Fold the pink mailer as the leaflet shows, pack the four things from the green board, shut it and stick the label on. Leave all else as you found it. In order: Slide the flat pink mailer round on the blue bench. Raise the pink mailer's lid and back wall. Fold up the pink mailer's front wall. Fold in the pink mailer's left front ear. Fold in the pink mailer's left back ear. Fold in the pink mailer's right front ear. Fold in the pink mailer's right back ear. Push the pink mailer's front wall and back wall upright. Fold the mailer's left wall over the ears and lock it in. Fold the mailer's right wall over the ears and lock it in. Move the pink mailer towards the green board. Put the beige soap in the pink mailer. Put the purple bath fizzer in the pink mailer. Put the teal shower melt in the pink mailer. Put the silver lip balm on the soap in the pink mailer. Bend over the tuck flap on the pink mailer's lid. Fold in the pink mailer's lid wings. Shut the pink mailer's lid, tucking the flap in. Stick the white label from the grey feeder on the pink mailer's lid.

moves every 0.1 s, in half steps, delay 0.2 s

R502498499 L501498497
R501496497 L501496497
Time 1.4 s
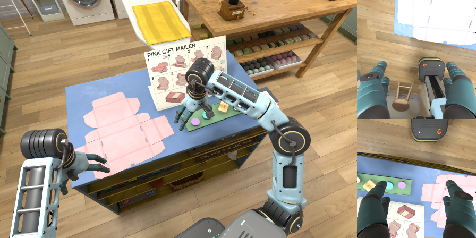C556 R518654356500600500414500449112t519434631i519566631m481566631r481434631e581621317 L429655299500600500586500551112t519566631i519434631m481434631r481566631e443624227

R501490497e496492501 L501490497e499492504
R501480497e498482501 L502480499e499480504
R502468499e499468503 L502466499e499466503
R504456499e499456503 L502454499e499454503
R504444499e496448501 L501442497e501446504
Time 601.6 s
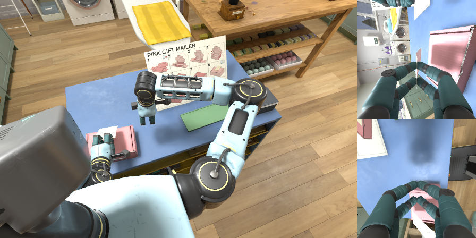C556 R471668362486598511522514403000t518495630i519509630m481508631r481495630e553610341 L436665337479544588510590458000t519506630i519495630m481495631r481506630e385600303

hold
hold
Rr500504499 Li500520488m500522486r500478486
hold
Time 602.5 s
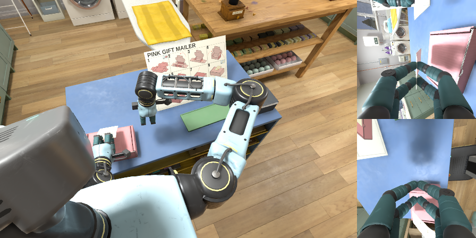C556 R471668362487598511522514403000t518495630i519509630m481508631r481495631e553610341 L435666337479544588510590458000t519506630i519495630m481495630r481505630e385600303

R417512491483496526500i500496499 L507572502e530546513
R415512490484496528500 L504568499
R415512490484496528500 L501564497
R414512488485498530500 L501560496
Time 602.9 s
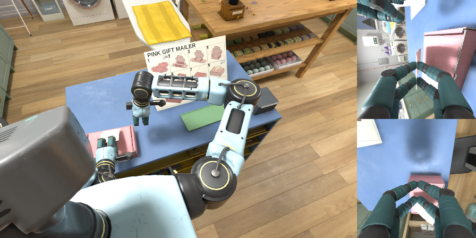C556 R460670361476597503522509403000t518495630i519509630m481508631r481495631e547614344 L436675338479543588510590458000t519506630i519495630m481495630r481505630e389608305

R414512488483498531500 L499554496
R414514488483498531500e457530510 L499540496
R418514489484498528500e461526509 L499522498
R439508493488498521500
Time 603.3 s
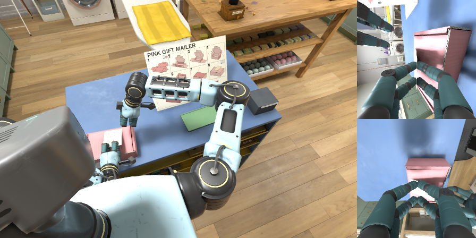C556 R447672360461592494523504403000t518495630i519508631m481508631r481495631e541618345 L436685337479543588510590458000t519506630i519495630m481495630r481505630e391614306

hold
hold
hold
hold
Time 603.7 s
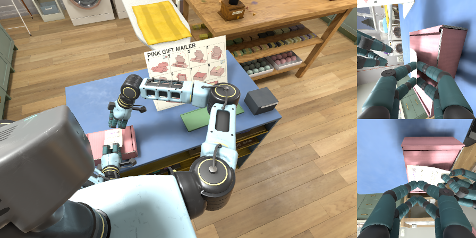C556 R438673359453587488524500403000t518495630i519508631m481508631r481495631e538620346 L437687337479544588510590458000t519506630i519495630m481495630r481505630e391615306

hold
R485514494 L503500497
R472528490 L507500496
R462540487 L509500495
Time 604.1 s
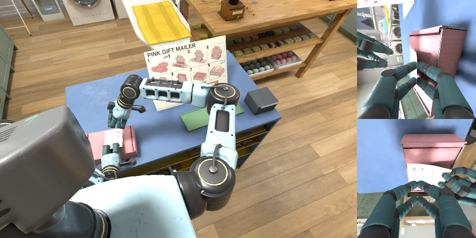C556 R437673359452587488524500403000t518495630i519508631m481508631r481495631e537620346 L437687337479544588510590458000t519506630i519495630m481495630r481505630e391615306

R460542488
R465542488
R472542490
R481542494i500497498
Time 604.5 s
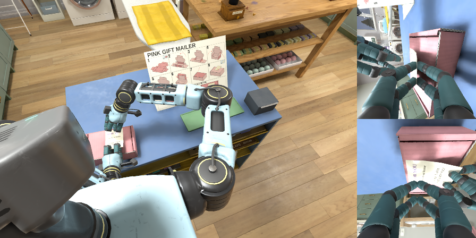C556 R432679358452587488524499403000t518495630i519508631m481508631r481495631e533623347 L438687337479544588510590458000t519506630i519495630m481495630r481505630e392615306

R488540496
R494540496 L499498498
R497536497i500497499
R499526496
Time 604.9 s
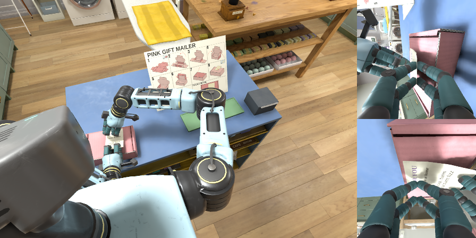C556 R429685357452587488524499403000t518495630i519509630m481508631r481495631e529626347 L438687337479544588510590458000t519506630i519495630m481495630r481505630e392615306

hold
Rt501508496i500486494m500486493r500514492
R501514497t501515491i500476486m500475485r500524484
Rt501519489i500471482m500471481r500528480
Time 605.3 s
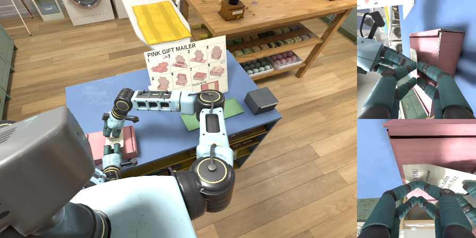C556 R428688357452587488524500403000t518496630i519508630m481508631r481495631e529628346 L438687337479543588510590458000t519506630i519495630m481495630r481506630e392615306

Rr500527481
Ri500472483 Lt500491496i500516492m500517491r500482490
Lt500497498i500505497m500506497r500494497
Rt500518490i500471483 L499498498t500501500i500499500m500499500r500501500
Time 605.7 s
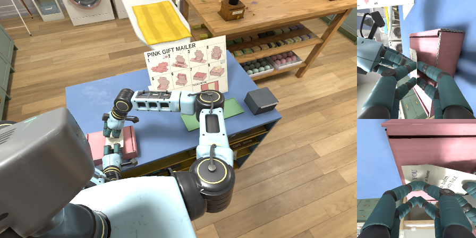C556 R428688356452587488524500403000t518498629i519507629m481506630r481496630e528628346 L438687337479544588510590458000t519506630i519495630m481495630r481506630e392615306

Lt500503500i500497500m500497500r500503500
Lt500505500i500495500m500495500r500505500
Rr500527482 L499498498t500516500i500484500m500484500r500516500
Lt500518500i500486500m500486500r500517499
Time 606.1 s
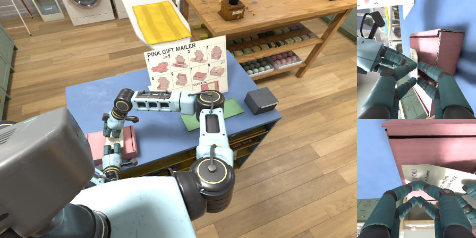C556 R428688356452587488524500403000t518498629i519507629m481506630r481496630e528628346 L438686337479544588510590458001t519509630i519492630m481492631r481509631e392615306

Lt500516500m500489500r500517499
Lt500512500i500495500r500511499
Lr500507499
Lt500501501i500506499m500506499r500495499
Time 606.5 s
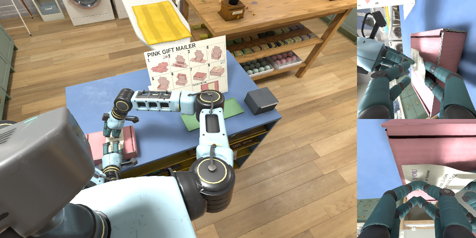C556 R428688356452587488524500403000t518498629i519507629m481506630r481496630e528628346 L438686338479543588510590458027t519522629i519479631m481479631r481526630e392615306

L500504494498500501500t500493499i500515495m500516495r500484496
Lt500487497i500523491m500524491r500475492
Lt500488497
L501500496t500493498i500508497m500509497r500490497
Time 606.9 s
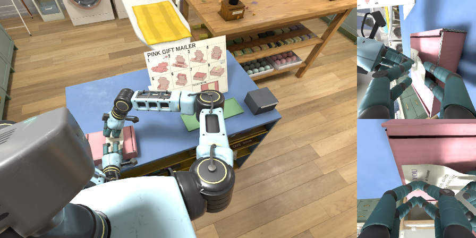C556 R428688356452587488524499403000t518498629i519507629m481506630r481496630e528628346 L438686337479544588510590458010t519516629i519490627m481491627r481516628e392615306

Lt500499501i500499502m500499502r500499501
L503496495t500502502i500495504m500496503r500503503
L501496496t500503502i500494504m500495503r500505503
L501496497t500501501i500495504m500496503r500504502
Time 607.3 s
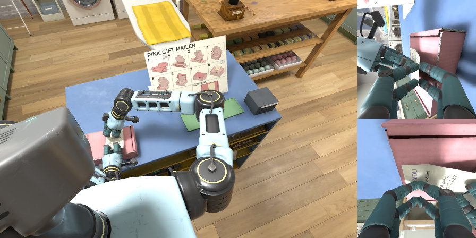C556 R428688356452587488524500403000t518498629i519507629m481506630r481496630e528628346 L438686337479544587510590458000t519512628i519497625m481496626r481511628e392615306

L501496497t500500501i500496503m500496503
L501498496i500497502r500502501e507494502
L500498494e504498501
L502498493e504500501
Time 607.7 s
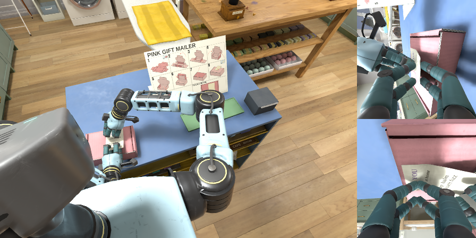C556 R428688356452587488524500403000t518498629i519507629m481506630r481496630e528628346 L438686337479544587510590457007t519514630i519491629m481491630r481515630e392615306

L501498491r500499500e504500501
L501498491r500499500
hold
Li500499501m500499501
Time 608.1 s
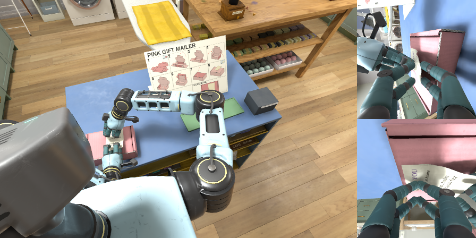C556 R428688356452587488524499403000t518498629i519507629m481506630r481496630e528628346 L438686336479544587510590458009t519514631i519490630m481490630r481516631e392615306

L502498493
Lm500499500
hold
Lt499500500
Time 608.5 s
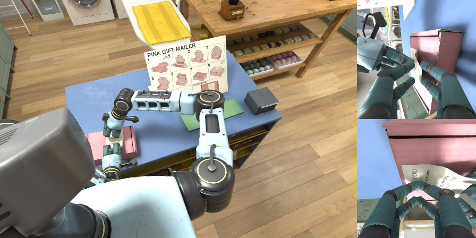C556 R428688356452587488524499403000t518498629i519507629m481506630r481496630e528628346 L438686336479544587510590458009t519514631i519489631m481489631r481516632e393614306

Le495508497
Lr500498499e468536487
Le442574471
L501500496t500499500e423606452
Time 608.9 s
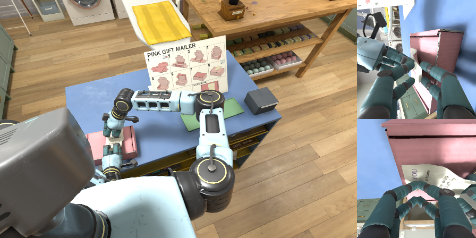C556 R428688356452587488524499403000t518498629i519507629m481506630r481496630e528628346 L438686336479544587510590458010t518514631i519489631m481489630r481516632e393614306

Le423622437
L499500496e431626424
Le442626414
Le456622405
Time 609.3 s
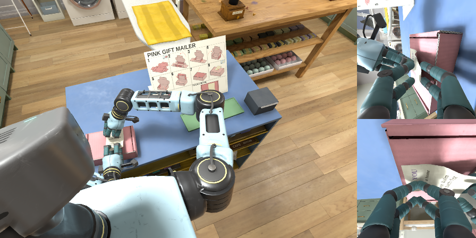C556 R429688356452587488524499403000t518498629i519507629m481506630r481496630e528628346 L439686336479544587511590457010t518514631i519489631m481489630r481516631e383627301

Le468618397
Lt500504500i500493500m500493501r500502500e483612390
Lt500508500i500489500m500489501r500508500e495608384
Lr500509500e509602379
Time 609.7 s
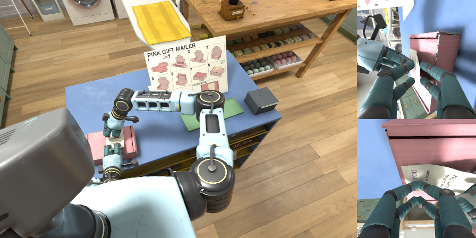C556 R429688356452587488524499403000t518498629i519507629m481506630r481496630e528628346 L439685336479545587511590457010t518514631i519488631m481488631r481516631e375650283

Lr500508499e523594377
Le537586374
Le549578372
Le563570370
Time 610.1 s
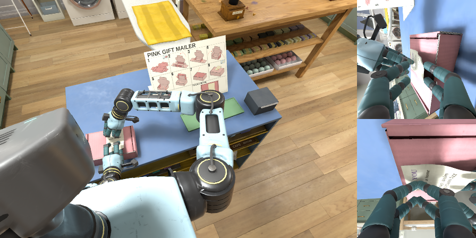C556 R429688356452587488524499403000t518498629i519507629m481506630r481496630e528628346 L439685336480544587511590457027t518521631i519478631m481479632r481524631e376662270

Lr500500499e577560368
Lr500499500e589550368
L497502490r500498500e589536380
L497500484r500497501e566520411
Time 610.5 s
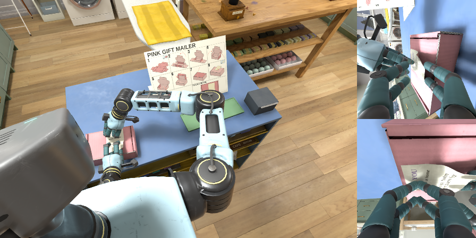C556 R429688356452587488524500403000t518498629i519507629m481506630r481496630e528628346 L439685336480544587511590457028t518522631i519478631m481478632r481525630e387675246

L500500475
L505500465
L505498452503498501500r500499500
L495498441509500503500
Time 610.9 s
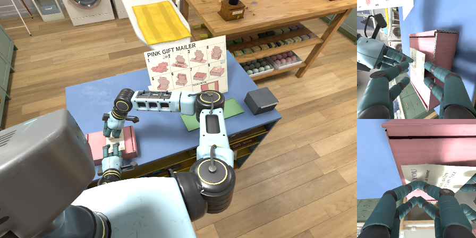C556 R429688356452587488524500403000t518498629i519507629m481506630r481496630e528628346 L439685333479544587510590457028t518522631i519478631m481478632r481523631e395677236

L473496431521498506500
L443494422537498509500
L430492426543500509500
L443494447534500508500
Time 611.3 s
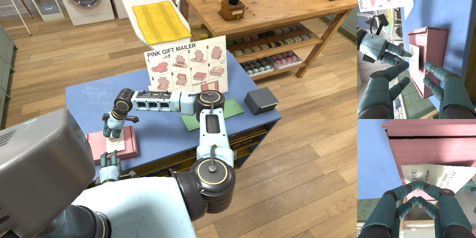C556 R429688356452587488524500403000t518498629i519507629m481506630r481496630e528628346 L436684323477536591508593465028t518522631i519478631m481478632r481522631e389674225

L467496471
L488500489509500503500
hold
hold
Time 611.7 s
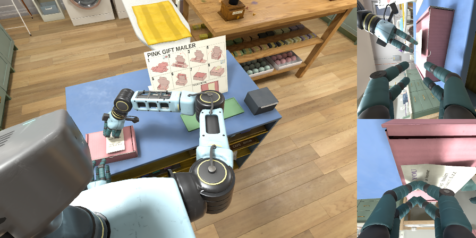C556 R429688356452587488524500403000t518498629i519507629m481506630r481496630e528628346 L429683316477521595505598479028t518522631i519478631m481478632r481522631e380669219

hold
R500496500t501516491i500473484m500474483r500526483
R500480500502500499500t501506496i500485492m500486491r500513491
R502470493504500492500t501491501i500502500m500503499r500494499
